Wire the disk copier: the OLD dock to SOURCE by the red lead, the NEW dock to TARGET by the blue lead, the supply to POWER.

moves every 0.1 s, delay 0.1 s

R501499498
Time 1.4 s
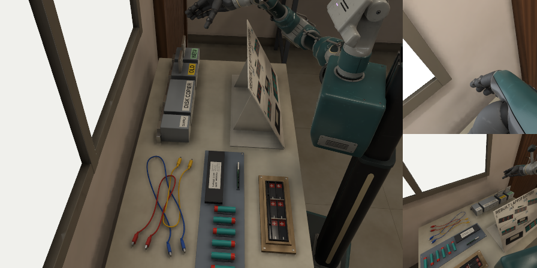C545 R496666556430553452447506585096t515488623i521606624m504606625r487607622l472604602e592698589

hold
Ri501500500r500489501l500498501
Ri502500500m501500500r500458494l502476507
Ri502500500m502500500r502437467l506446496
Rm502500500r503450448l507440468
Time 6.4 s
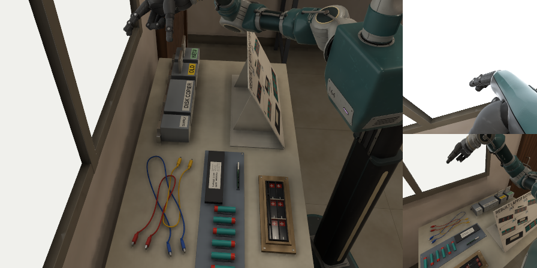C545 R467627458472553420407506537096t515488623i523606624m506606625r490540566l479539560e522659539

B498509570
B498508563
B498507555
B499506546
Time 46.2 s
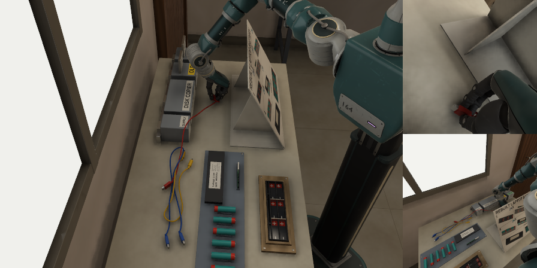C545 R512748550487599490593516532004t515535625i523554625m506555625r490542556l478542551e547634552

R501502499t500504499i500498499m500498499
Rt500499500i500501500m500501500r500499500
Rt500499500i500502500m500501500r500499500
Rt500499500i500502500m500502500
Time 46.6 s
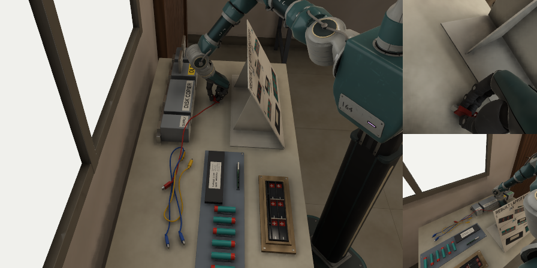C545 R512749550487599490593516532007t515534625i524555626m506556626r490542556l478542551e546634552

Rt500498500i500502500m500503500
Rt500495500i500506500m500507500r500500501l500499501
Rr500498503
Rt500499500m500503500r500499506l501498505
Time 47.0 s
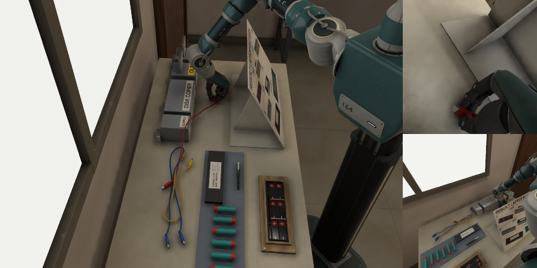C545 R512749550487599490593516532015t515530625i524560625m506561626r490542557l478541552e546634552

Ri500502500l501499504
R501498500r500500503
R501491499500500501500r500500502l500500502
R504485499499499503500r500500502
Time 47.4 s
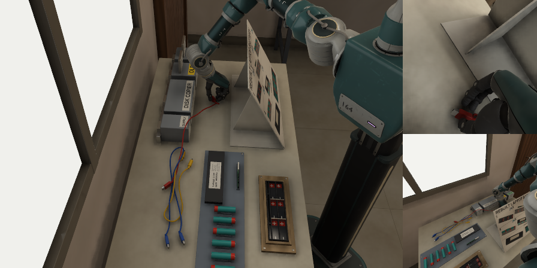C545 R512748551487599490593516532018t515530625i524563625m506563626r490541562l479540556e546634552

R511484499496496507500r500500502l500500502e528491510
R517488499493493510500r500500502e536488511
R518493499493493510500r500500502l500500502e534490509
R514496499495495508500
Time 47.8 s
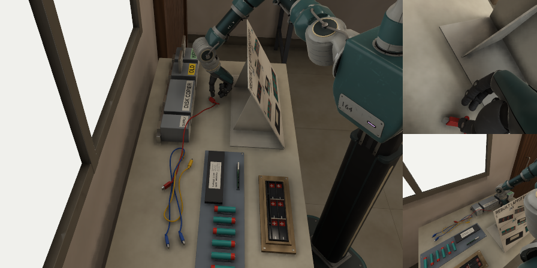C545 R516742550477596483589528536018t515530625i524563625m506563626r490540565l478540558e560629557

R507498498497497505500
Rl501500501
hold
hold
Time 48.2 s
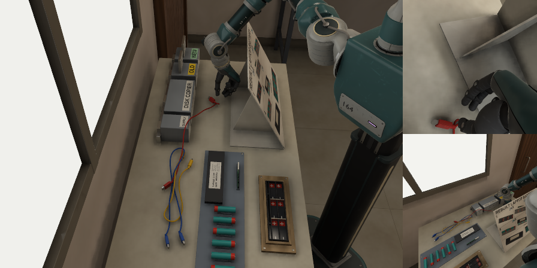C545 R519742550472594478586534539018t515530625i524563625m506563626r490540566l479539560e564628557

hold
R499500501500496500500
R497501502500492500500
R495502503500490500500
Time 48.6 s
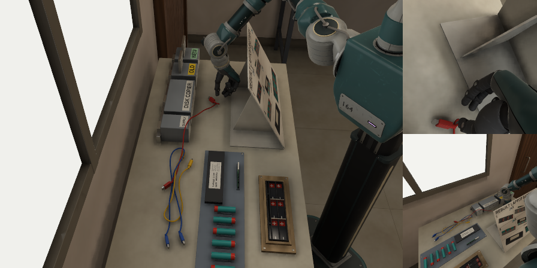C545 R518742550473594477584534542018t515530625i524563625m506563626r490540566l479539560e564628557

R495503503500490500500
R496503503500490500500
R497503502500491500500
R497502502500492500500
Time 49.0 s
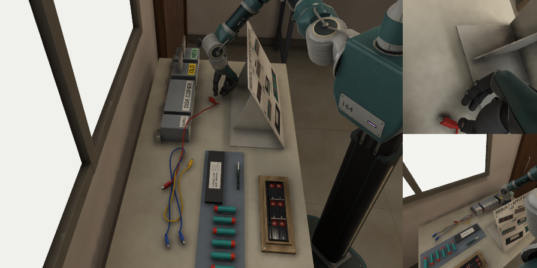C545 R516743552477594473577534553018t515530625i524563625m506563626r490540566l479539560e562628557

R498503502500494500500
R499503501500496500500
R500503499
R500503499
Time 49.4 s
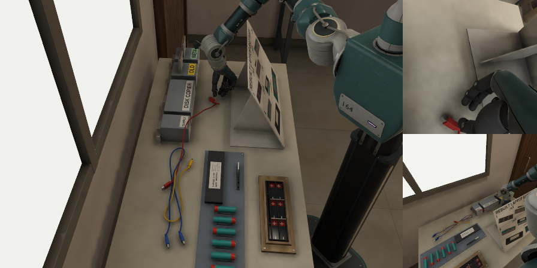C545 R515745553479594472573534559018t515530625i524563625m506563626r490540566l479539560e560628556

R500503499
R500503499
R500503499
R501503499
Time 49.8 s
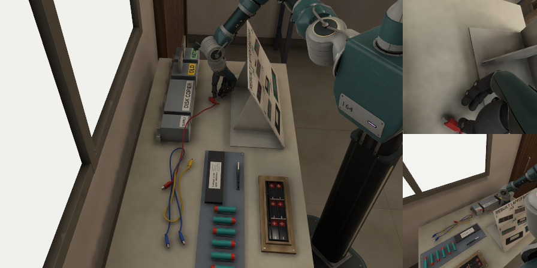C545 R515746552479594471573534559018t515530625i524563625m506563626r490540566l479539560e559629556

R501503499
R500499499t500501499
R500499498
hold
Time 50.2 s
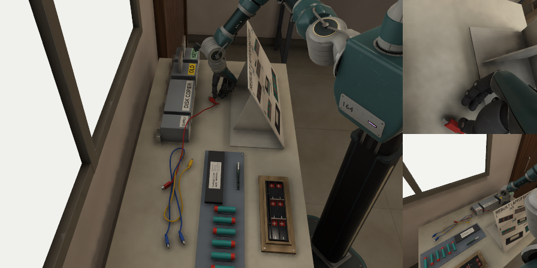C545 R515747553479593471573535559017t515531624i524563625m506563626r490540566l479539560e559629556

hold
hold
hold
R500500499
R499501499
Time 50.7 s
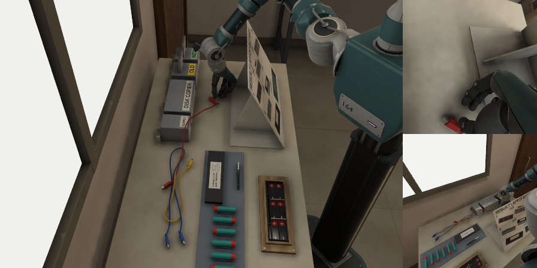C545 R515747552479594472573534559017t515531624i524563625m506563626r490540566l479539560e559629556

R498502497
R497502496
R496502495t501499501
R495502494
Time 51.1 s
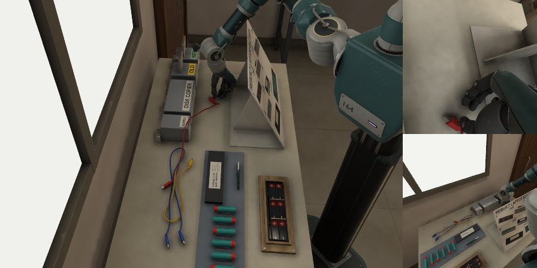C545 R514747552479593472573535559016t514532624i524563625m506563626r490540566l479539560e558630556

R494502493t501498501
R494502494
R494503494
R494503494
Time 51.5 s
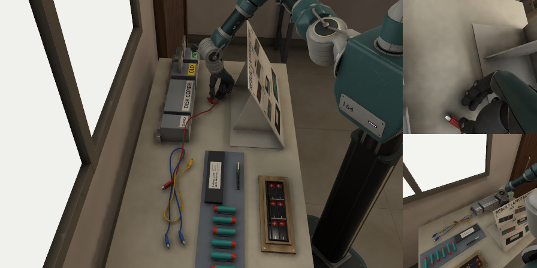C545 R512747550479593471573535559018t514529624i524563625m506563626r490540566l479539560e556630555

R494503494t502501500
R495503494t502503500
R495502494t502503500
R496502495t501502500
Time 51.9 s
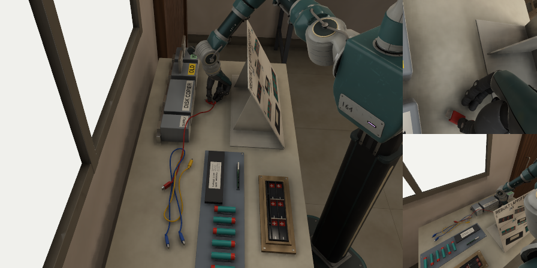C545 R510748548479594471573534559017t516530625i524562625m506563626r490540566l479539560e554631555

Rt500502500
Rt499501500
R499501498
Rt499500500
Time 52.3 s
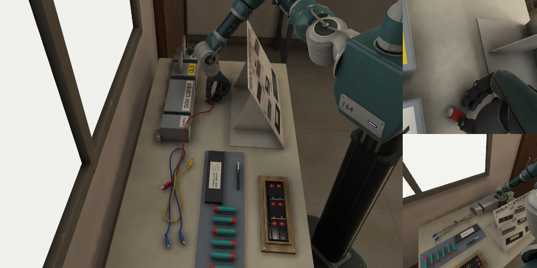C545 R510748548479594472573534559015t516532625i524562625m506563626r490540566l479539560e553632554

Ri500502501
Rt500499500
R499501498500499500500
R497501496500495500500i501503501
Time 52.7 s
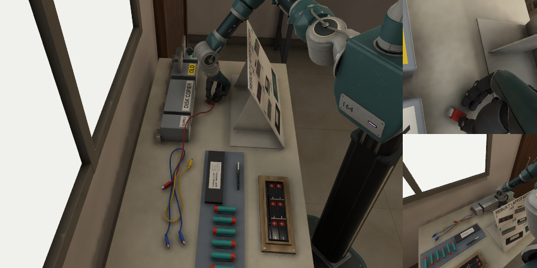C545 R509748548479594472573534559016t515531625i523561625m506563626r490540566l479539560e553632554

R495500495500492500500
R493500494502493497500
R494501494506497494500
R494502494509499491500
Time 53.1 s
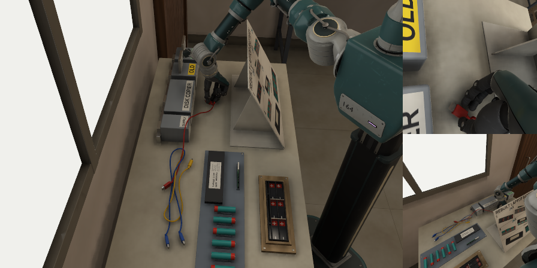C545 R508748546485596474569528566017t515531625i524563626m506563626r490540566l479539560e549633553

R496503494510500489500i500502500
R497502496507500492500
R499502497i500501500
hold
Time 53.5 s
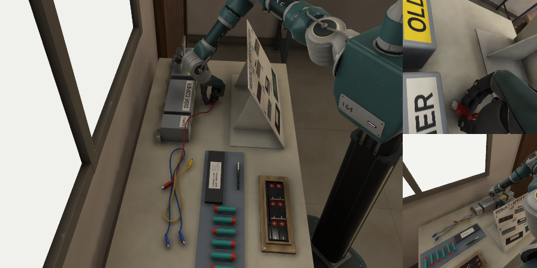C545 R507748546496599484572514568018t515531625i524565626m506563626r490540566l479539560e542636550

Ri500499500
Rt500501500i500497500m500499500
R500503498501502500500i500497500
R500504498504504498500i500497500
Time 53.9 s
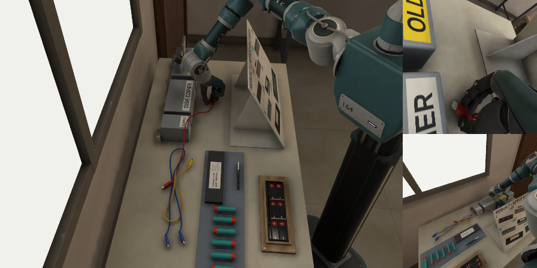C545 R507749546496599485573513567016t515531625i524563626m506562626r490540566l479539560e542636550

R498505497506503494500i500497500
R497505497508501491500i500499500m500497500
R498505497505500493500t500502499m500494500
Rt500503499i500499500m500499499
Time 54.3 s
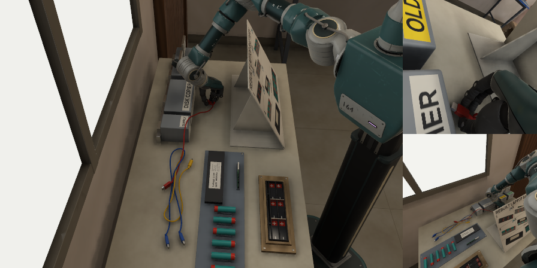C545 R507749546505600495575500566015t515531625i524562626m507561626r490540566l479539560e536639546

R500504499500500500500t501510497i499494498m500496497r500500499l500500499
Rt502518495i498491498m499493496r500500497l500500497
Rt503524492i498489496m499490495
Rr500500497l501500497
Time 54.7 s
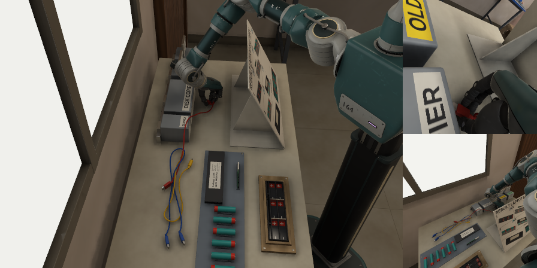C545 R506749546505600495575500566012t515533624i523560625m506560625r490540564l479539557e536640546

R501502498r500500497
R501499499t503521492m500492497l501501498
R501493499r500500497l500500498
R501487499
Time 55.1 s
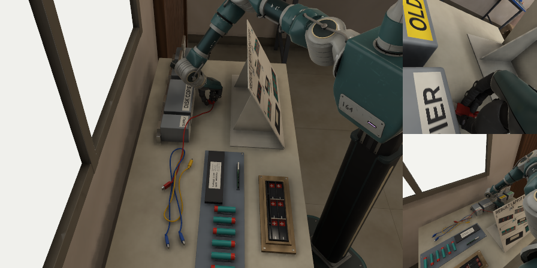C545 R506749546505600495575500566010t515535624i524560625m506558624r490540561l479540555e536639546

R502482499r500501497l500500498
R502483499
R501489500
Rr499501498l500501498
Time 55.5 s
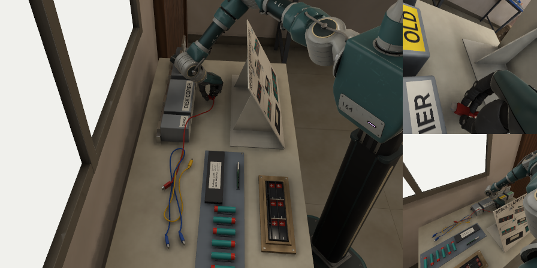C545 R507742545505600495575500566010t515535624i524560625m506558624r490541558l479540553e540637549

hold
hold
R500497500501495500500r500502499l500501499
R499494502503489500500
R496488505505482498500
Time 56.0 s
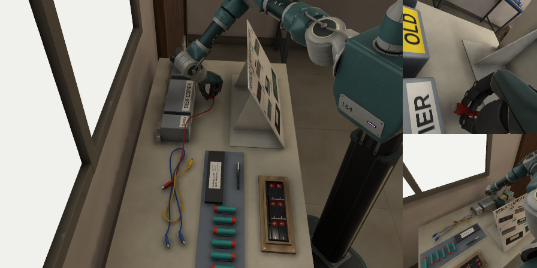C545 R506742546505600496572499569010t515535624i524561625m506558624r490543556l478542551e540636549

R495484507506477497500
R494483508506474497500
R494485508507473497500e507497504
R495493508507474498500e504500502
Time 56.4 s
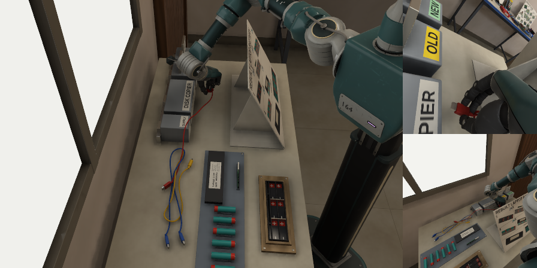C545 R504736549508599506546491589010t515535624i524561625m506558624r490543556l478542550e543635550

R496502506506477500500e502500501
R498510504504485502500
R500513502503493503500
R501509500
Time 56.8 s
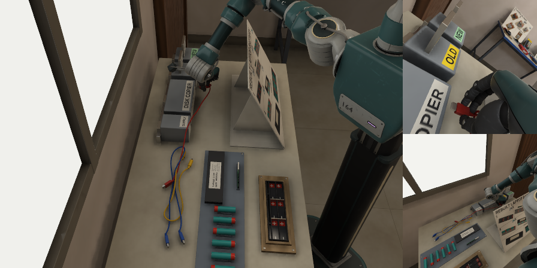C545 R502737552505599516520484597010t515535624i524561625m506558624r490543556l478542550e542635550

hold
hold
hold
hold
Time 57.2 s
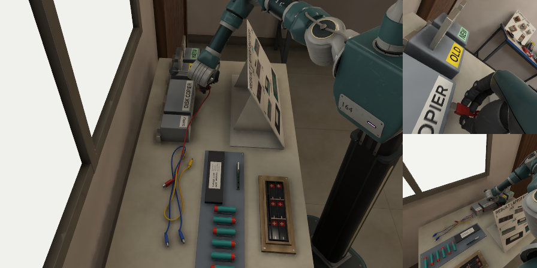C545 R502739552504599517520483597010t515535624i524561625m506558624r490543556l478542550e542636550

R499504501501500501500
R498507502501501502500
R497506501
R497502500
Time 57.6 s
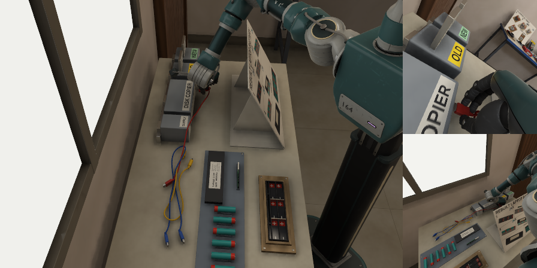C545 R501741553502598518521482596010t515535624i524561625m506558624r490543556l478542550e540637549

R497500500
R497499500
R497499499
R498499499
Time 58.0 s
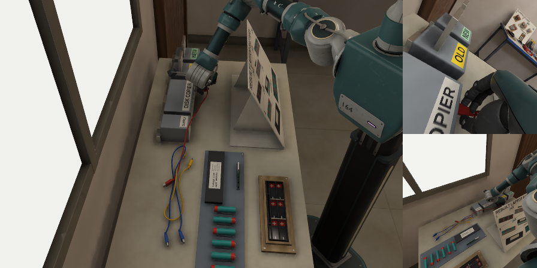C545 R500741553502598517521482596010t515535624i524561625m506558624r490543556l478542550e539637548

R497499499501503500500
R495499498501505500500
R494500498500507500500
R493500499500507501500
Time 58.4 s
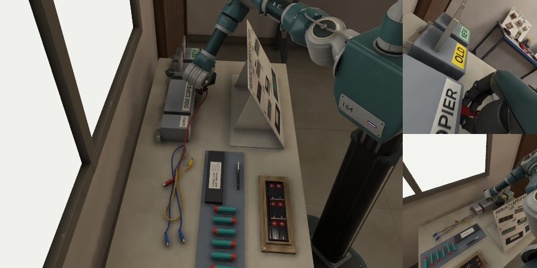C545 R499741553504598518525482595010t514535624i524561625m506558624r490543556l478542550e538638548

R492499499500507501500
R492499499500506501500
R493499498500504501500
hold
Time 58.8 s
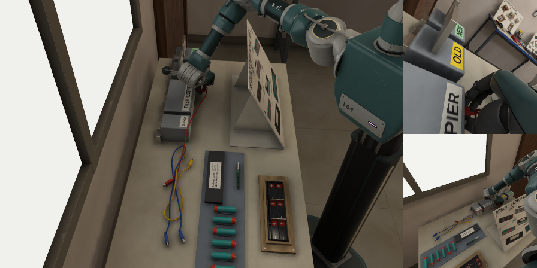C545 R498741553506598518535482592010t511536623i524560625m506560625r490543556l478542550e536639546

hold
hold
R491499498500503501500
R488499498500507501500
R485499497500508501500
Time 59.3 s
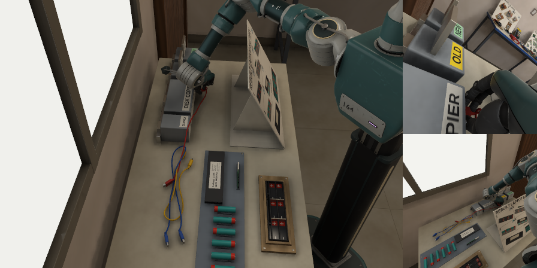C545 R497741553507598518538481591009t511536623i524560625m506561625r490543556l478542550e535640545

R485499497500506501500
hold
hold
R493500498500494501500
